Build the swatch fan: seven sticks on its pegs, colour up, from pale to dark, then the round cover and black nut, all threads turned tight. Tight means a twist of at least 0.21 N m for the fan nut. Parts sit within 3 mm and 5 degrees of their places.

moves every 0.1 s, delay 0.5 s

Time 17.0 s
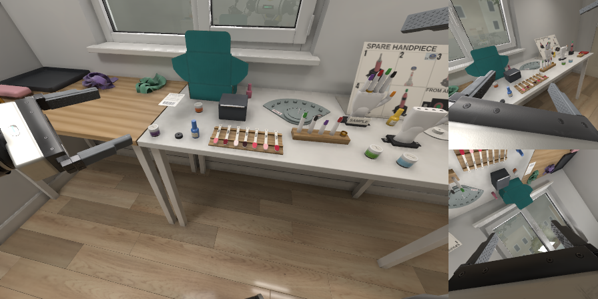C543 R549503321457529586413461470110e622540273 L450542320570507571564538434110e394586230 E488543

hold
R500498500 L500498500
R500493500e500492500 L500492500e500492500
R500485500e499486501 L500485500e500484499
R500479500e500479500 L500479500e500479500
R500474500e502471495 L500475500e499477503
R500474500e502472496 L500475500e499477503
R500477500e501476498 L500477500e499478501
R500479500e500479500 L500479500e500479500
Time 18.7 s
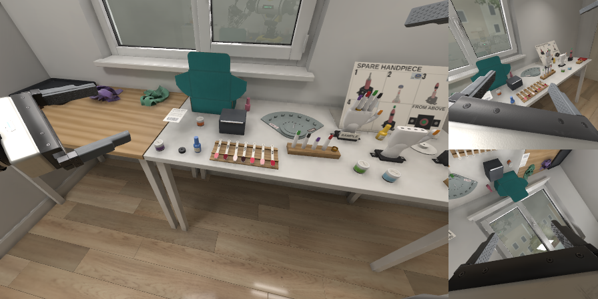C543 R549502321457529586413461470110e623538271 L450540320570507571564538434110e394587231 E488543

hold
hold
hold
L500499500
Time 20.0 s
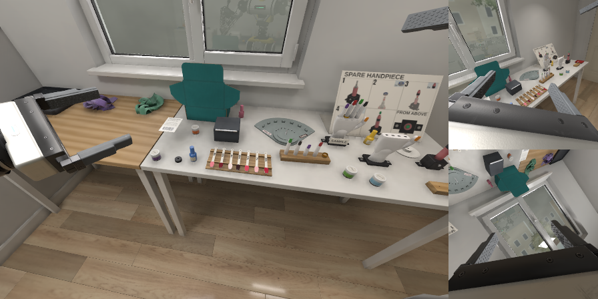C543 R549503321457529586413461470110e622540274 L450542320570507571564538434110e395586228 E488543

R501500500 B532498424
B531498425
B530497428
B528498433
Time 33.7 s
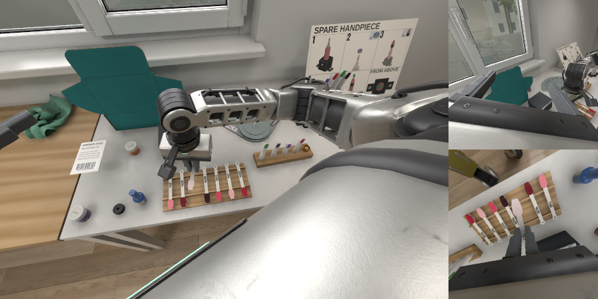C556 R479608311500600500400500509009e547566331 L422538300541507591583538460110e401582196 E467556

R520500552501539500500
R519503552501538499500
R519507551500538499500
R518515549500536500500
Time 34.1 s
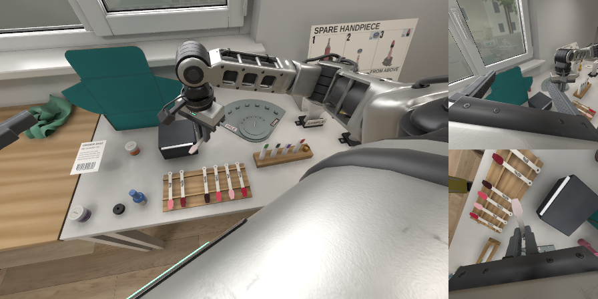C556 R487600334500600500425500566009e559558333 L422538300541507591583538460110e401582196 E467556

R517524545501533500500
R513535535501530500500
R508543524501525500500
R503541512501517500500
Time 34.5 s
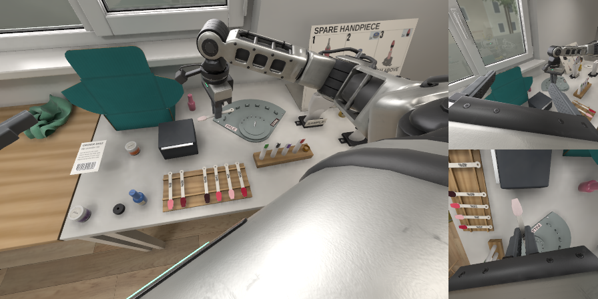C556 R494600354500600500468500595009e562556333 L422538300540507591583539460110e401582196 E467556

R501532504501509500500
R500518500501503500500
hold
hold
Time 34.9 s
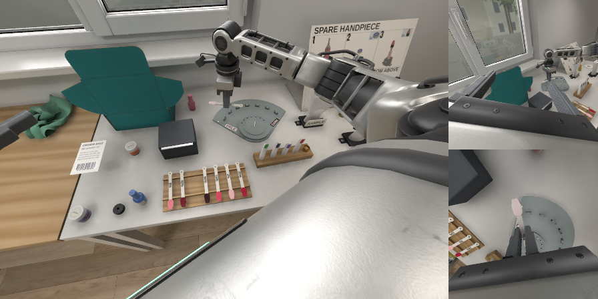C556 R502610373500600499519501598009e561558333 L422538300540507591583538460110e401582196 E467556

R499500499
hold
hold
R503505496
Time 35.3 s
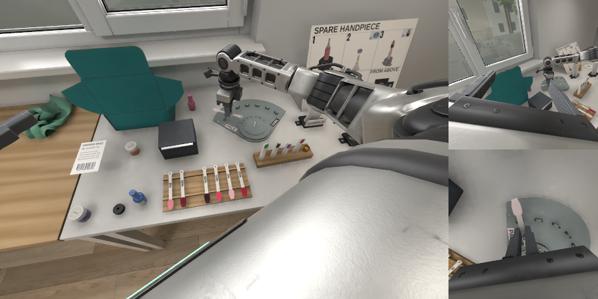C556 R503624377500600500535500594009e559563331 L422538300540507591583538460110e401582196 E467556

R507509493
R506509495500501500500
R502506498
R500505500
R500505500
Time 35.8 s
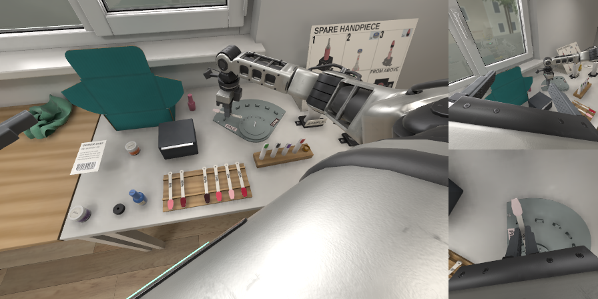C556 R503624376500600500535500594009e559563331 L422538300540507591583538460110e401582196 E467556

R500505500
R500504500
hold
hold
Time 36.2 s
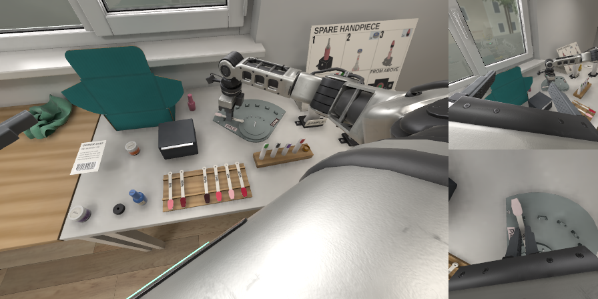C556 R504627374500600500536500593009e561564330 L422538300541507591583538460110e401582196 E467556

hold
R500500500500500500514
hold
hold
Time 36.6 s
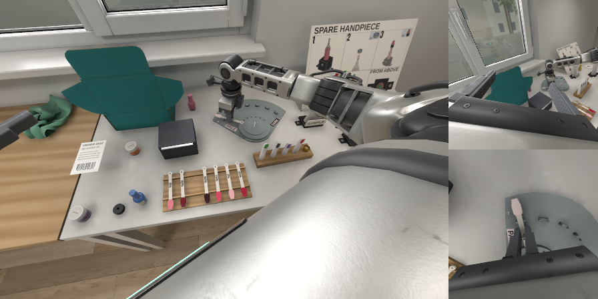C556 R505629374500600500536500593009e560565329 L422538300541507591583538460110e401582196 E467556

hold
R500493500500499500500
R500481500500497500500
R500472491500489500500
R499470476500477500500
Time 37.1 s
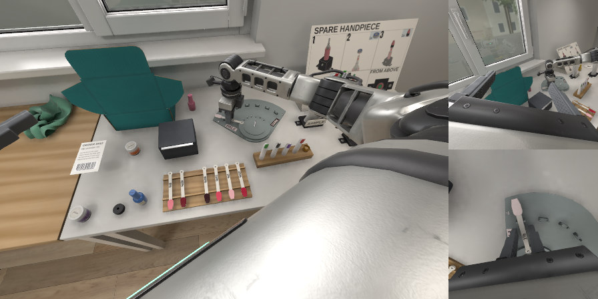C556 R505629374500600500536500593023e560565329 L422538300541507591583538460110e401582196 E467556

R499477464500467500500
R499489458499462500500
R499498456499461500500
R499500458499461500500
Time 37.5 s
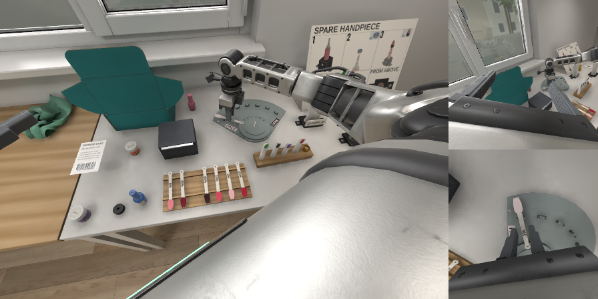C556 R505624374500600500532500595023e561564330 L422538300541507591583538460110e401582196 E467556

R499500460500461500500
R499500461500461500500
R500501460499461499500
R499500460499461500500
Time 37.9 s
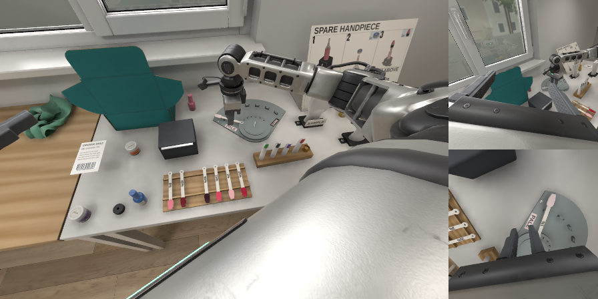C556 R504616356500600500476500597023e571560328 L422538300541507591583538460110e401582196 E467556

R499500459500461500500
R499500458500461500500
R499501456499462500500
R499503453499464500500
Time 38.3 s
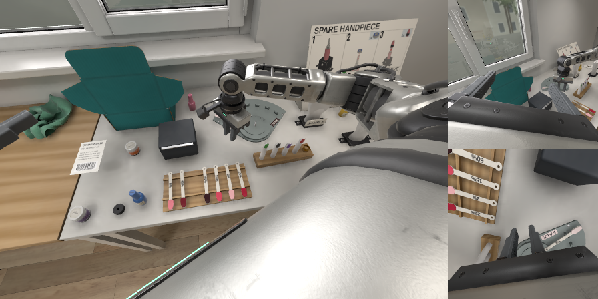C556 R504616338500600500425500567023e575560327 L422538300541507591583538460110e401582196 E467556

R499509462500472500500
R499518479500483500500
R499518493500492500500
R500510499
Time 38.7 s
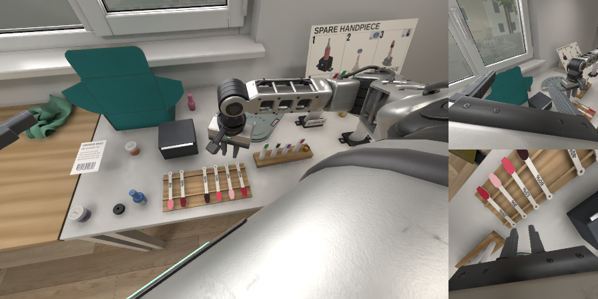C556 R504616322500600500402500521023e576560326 L422538300541507591583538460110e401582196 E467556

R500502500
hold
hold
R499508500
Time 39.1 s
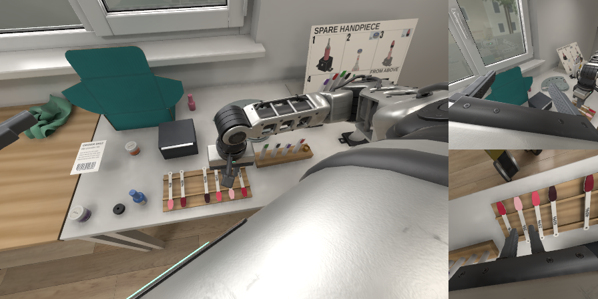C556 R503622309500600500401500485023e574564325 L422538300541507591583538460110e401582196 E467556

R498516500
R499517500
R500513500
R500507500
hold
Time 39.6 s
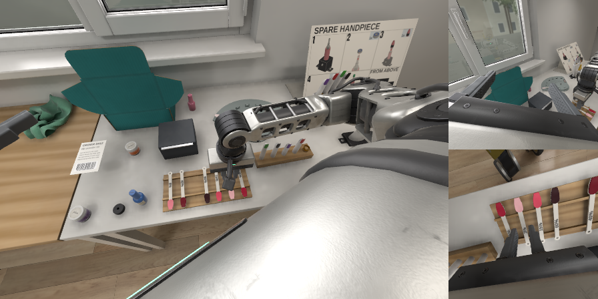C556 R503623309500600500401500484023e574565325 L422538300541507591583538460110e401582196 E467556

hold
R500500500500500500477
hold
hold
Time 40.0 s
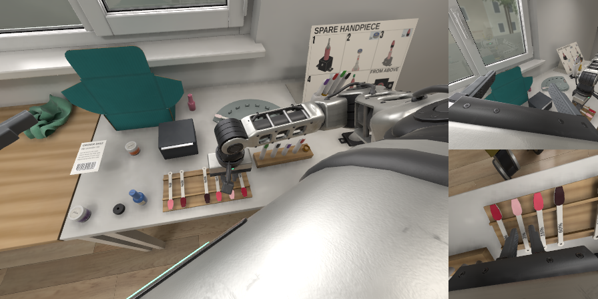C556 R503629309500600500401500485023e573567324 L422538300541507591583538460110e401582196 E467556

hold
hold
hold
R500486501500502500500
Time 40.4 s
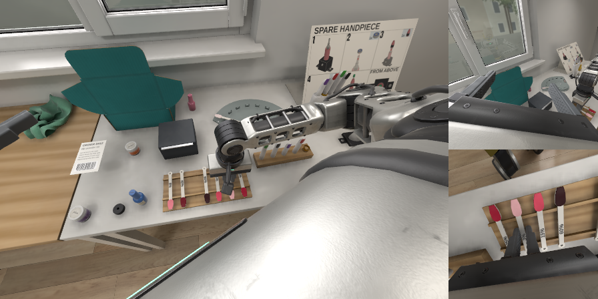C556 R503630309500600500401500485009e573567324 L422538300540507591583538460110e401582196 E467556

R500473504500506500500
R501469517500518500500
R502473531499529500500
R503483541499536500500
R503494545500539499500
R503499545500540499500
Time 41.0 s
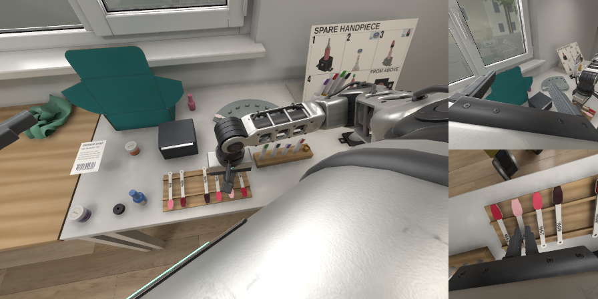C556 R503624310500600501401500489009e573565325 L422538300541507591583538460110e401582196 E467556

R503500543500540500500
R502500541501540500500
R502501540501540500500
R502500540501540500500
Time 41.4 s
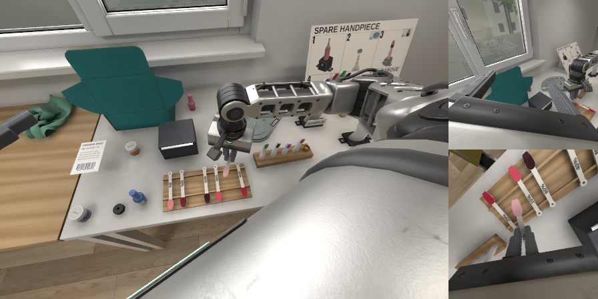C556 R504616326500600500408500538009e576561326 L422538300540507591583538460110e401582196 E467556

R502500540501540500500
R503500541500540500500e489498506
R503500542500540500500e486499506
R503500543501540499500e482501506
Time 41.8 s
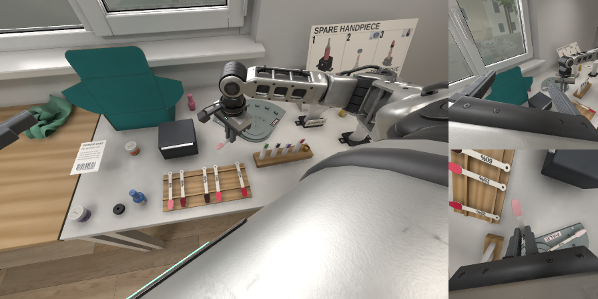C556 R505616342500600499440501580009e575561326 L422538300540507591583538460110e401582196 E467556

R502501544501539499500
R502506546501537500500
R502513543501534500500
R502520528501524500500
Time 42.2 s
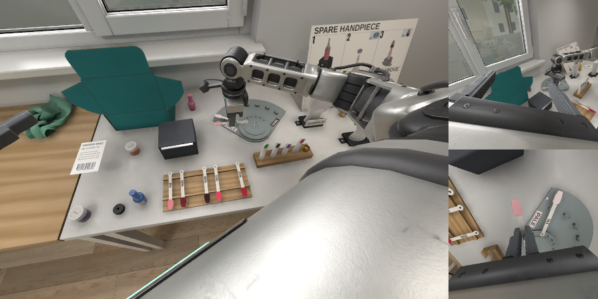C556 R506616360500600499496501600009e571561328 L422538300540507591583538460110e401582196 E467556

R501523511501512500500
R500515502501504500500
R499506500
R500501500500500500500
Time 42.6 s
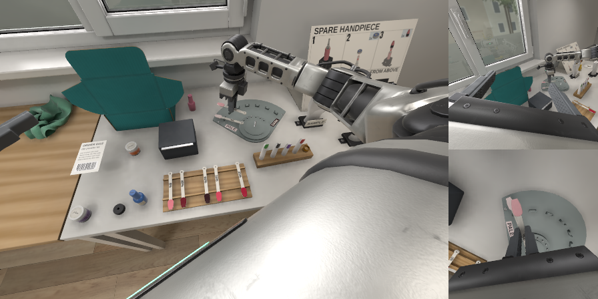C556 R507619381500600499557501582009e559562332 L422538300540507591583538460110e402582196 E467556

hold
hold
R504501496
R507503493
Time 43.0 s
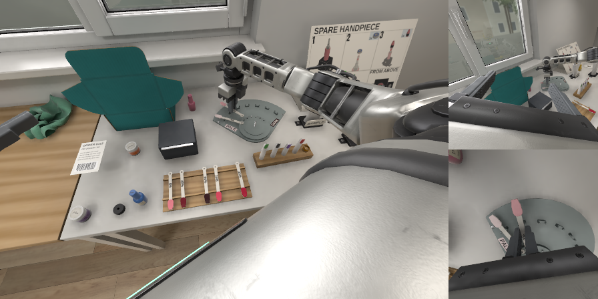C556 R507626384500600500566500576009e555564331 L422538300540507591583538460110e402582196 E467556

R506505494
R502504498
R500505500
R500505500
R500505500
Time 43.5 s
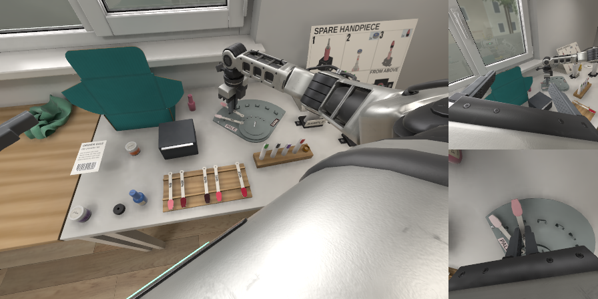C556 R508626383500600500566500575009e558564330 L422538300541507591583538460110e402582196 E467556

R500504500
R500503500
hold
hold
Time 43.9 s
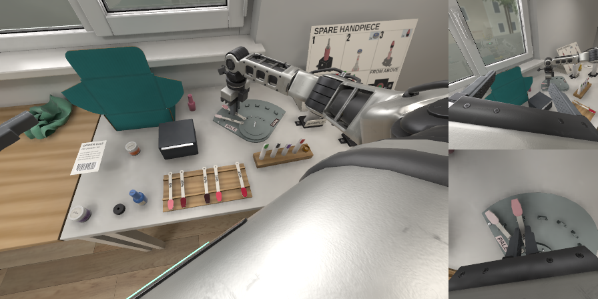C556 R509628382500600500566500576009e558565330 L422538300541507591583538460110e402582196 E467556

hold
R500500500500499500514
hold
R500500500500500500500
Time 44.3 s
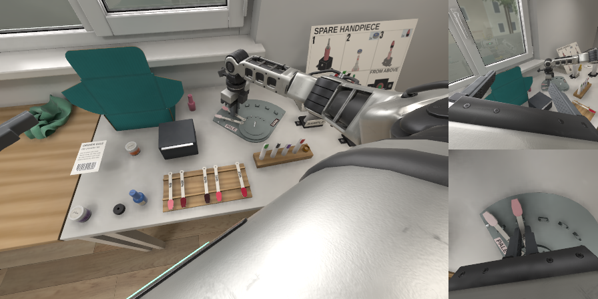C556 R509630382500600500566500576009e558565330 L422538300541507591583538460110e402582196 E467556

hold
R500492500
R499479500500498500500
R498466497500492500500
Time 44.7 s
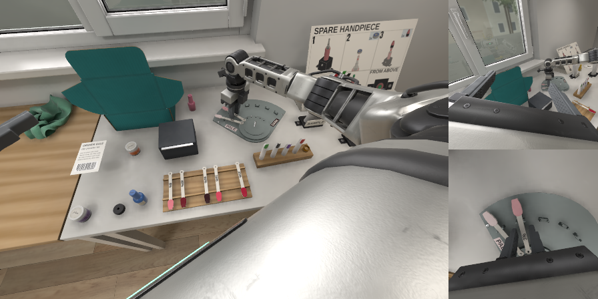C556 R509630382500600500565500576023e558565330 L422538300541507591583538460110e402582196 E467556

R495457492500484500500
R490455484500478500500
R484460475500473500500
R478469466499470500500e503491504
R474478460499468500500
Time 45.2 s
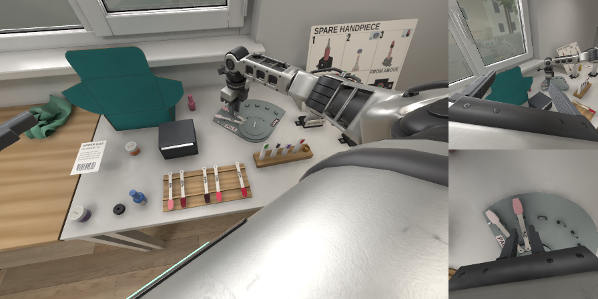C556 R509624382500600500563500578023e560563331 L422538300541507591583538460110e402582196 E467556

R473486458499467500500
R471493456499465500500
R471497455500464500500
R471499455500463500500
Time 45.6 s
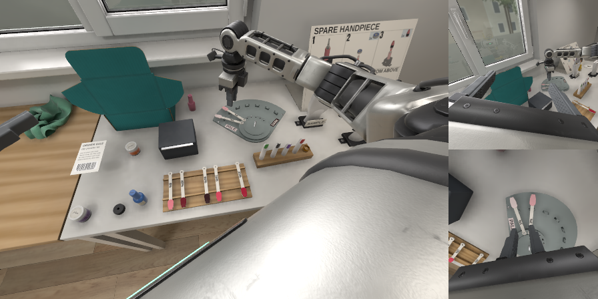C556 R505607375500600501538499593023e562559332 L422538300541507591583538460110e402582196 E467556

R471500455499463500500
R470500456499463500500e477495505
R471500456500463500500e475493505
R471500456500464501500e471498502
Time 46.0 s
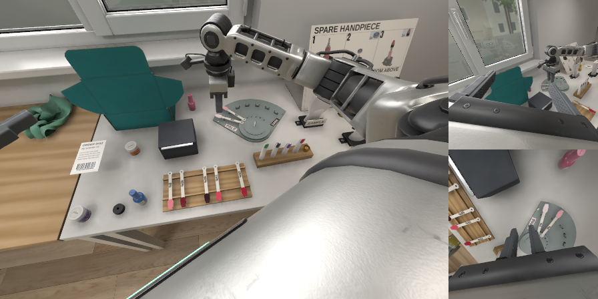C556 R493600357500600500488500599023e560558333 L422537300541507591583539460110e401582196 E467556

R471502455499465500500
R471503455499466500500
R472510457500467500500
R474518459500469501500
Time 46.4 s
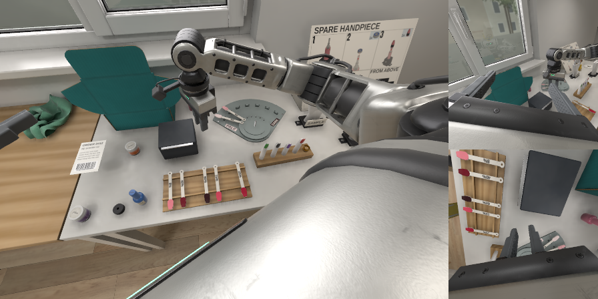C556 R481600337500600500437500578023e551559334 L422538300540507591583538460110e401582196 E467556

R478528466499473500500
R484538475499476500500
R490540484500481501500
R496534493500488501500
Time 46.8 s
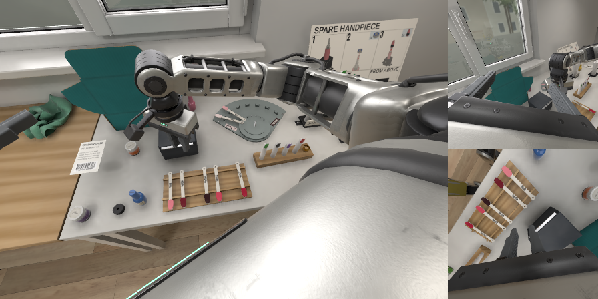C556 R468600318500600500406500534023e537559334 L422538300540507591583538460110e401582196 E467556

R499522499500494500500
R500510500
hold
hold
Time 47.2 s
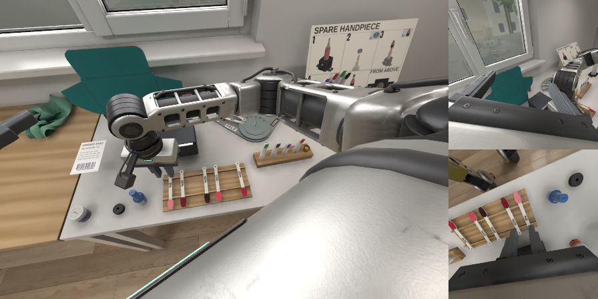C556 R458615302501600500401501489023e525565328 L422538300540507591583538460110e401582196 E467556

hold
R500508501
R501516501
R501516500
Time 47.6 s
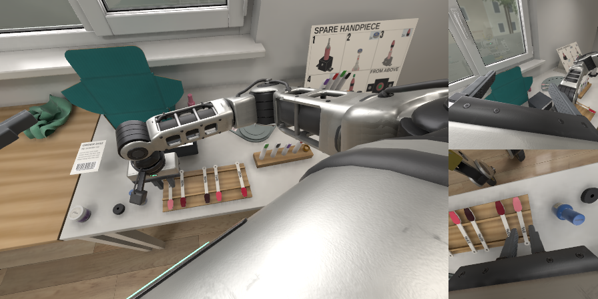C556 R458623301501600500402501480023e525567327 L422538300540507591583538460110e401582196 E467556

R500512500
R500507499
hold
hold
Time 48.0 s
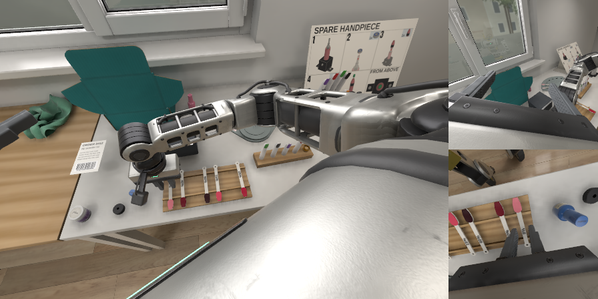C556 R458625301500600500402500481023e525567326 L422538300540507591583538460110e401582196 E467556

R500499500500501501477
hold
R500500501500500500500
hold
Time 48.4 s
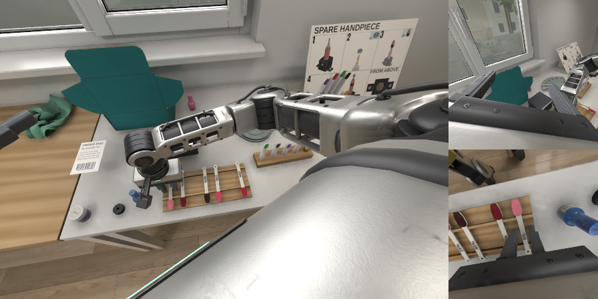C556 R458629301500600500402500481023e525569325 L422538300541507591583538460110e401582196 E467556

R500500500
hold
hold
R500487500500501500500
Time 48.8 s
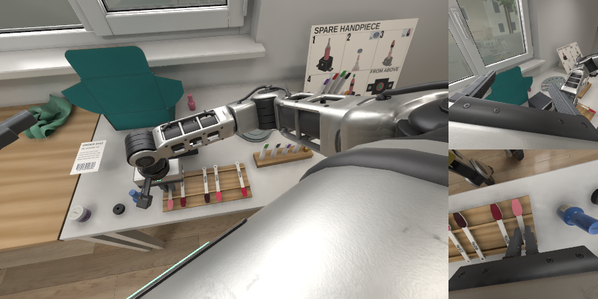C556 R458629301500600500402500482009e526570325 L422538300541507591583538460110e401582196 E467556

R501472501500504500500
R504460506500512500500
R507455511500520500500
R513457521500526499500
R519464530499529499500
R525474537499531500500
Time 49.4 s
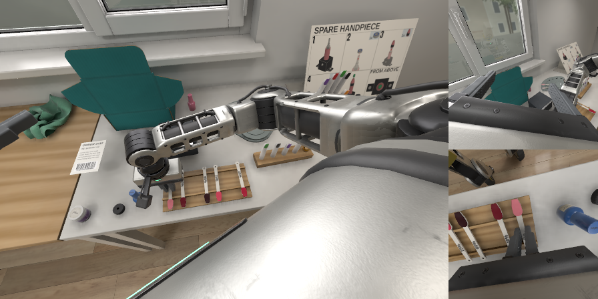C556 R458625301500600500402500483009e526568327 L422538300541507591583538460110e401582196 E467556

R527482541500533500500e534484512
R528490543500535499500e535481511
R528495544500536499500e534486507
R529498545500537500500
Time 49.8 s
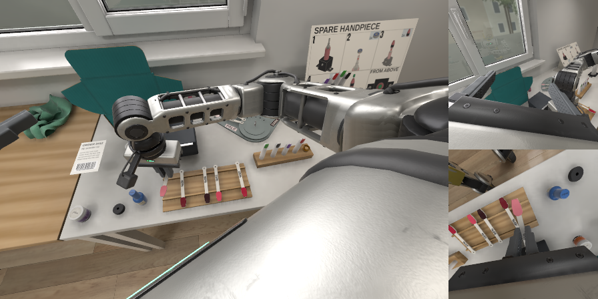C556 R461609306500600500400500509009e529563330 L422538300541507591583538460110e401582196 E467556

R529500545501538500500
R529501545500539499500
R529500545500539499500
R529500544500539500500
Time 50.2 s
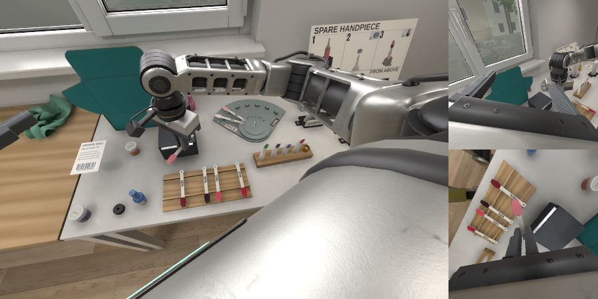C556 R474600326500600499421500561009e546556336 L422538300541507591583538460110e401582196 E467556

R529501544501539500500
R529501545501538500500
R529502545500536500500
R529505544500535500500
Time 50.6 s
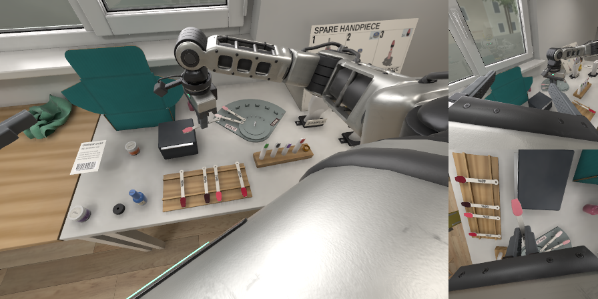C556 R485600343500600500460500592009e556554335 L422537300541507591583538460110e401582196 E467556

R528510543501534499500
R526519540501532499500
R522527536501530500500
R517537527500527500500
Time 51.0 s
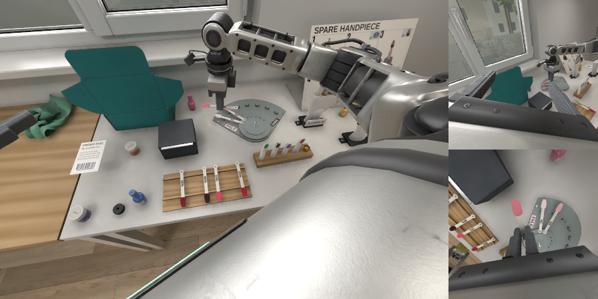C556 R499600365500600500524500597009e564552334 L422537300541507591583538460110e401582196 E467556

R512542518500523500500
R505539509501515500500
R501530503501508500500
R499516500
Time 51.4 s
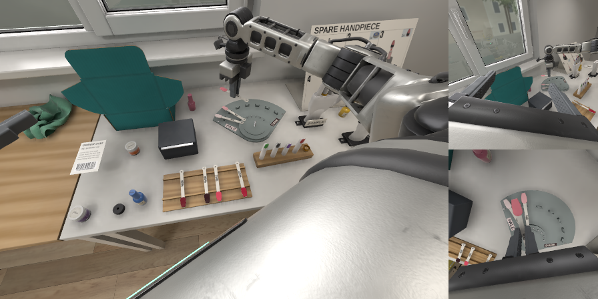C556 R511606383500600499568500573009e563554334 L422537300540507591583538460110e401582196 E467556

hold
hold
R502502495
R504504491
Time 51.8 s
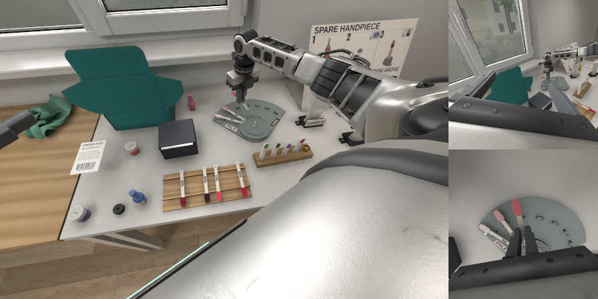C556 R515622390500600499587500550009e558559333 L422537300540507591583538460110e401582196 E467556

R503505493500499500500
R500504497
R499504499
R500505500
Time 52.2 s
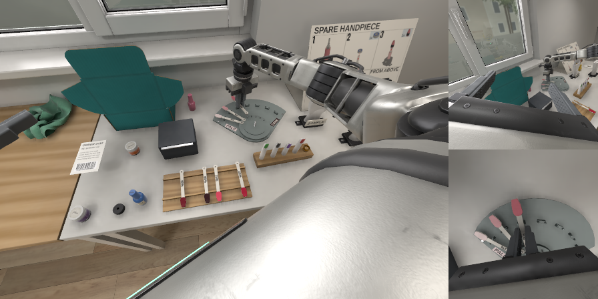C556 R515625390500600500587500548009e557559333 L422537300540507591583538460110e401582196 E467556

R500505500
R500505500
hold
hold
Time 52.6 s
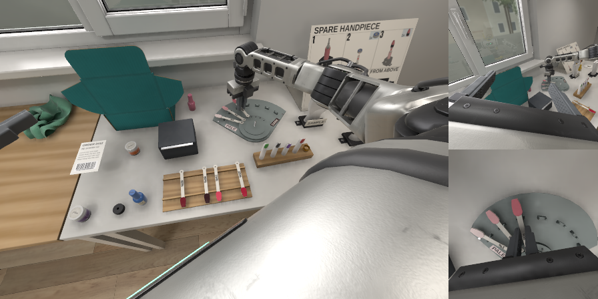C556 R516627388500600500587500549009e560561332 L422537300541507591583538460110e401582196 E467556

hold
R500500500500500500514
hold
hold
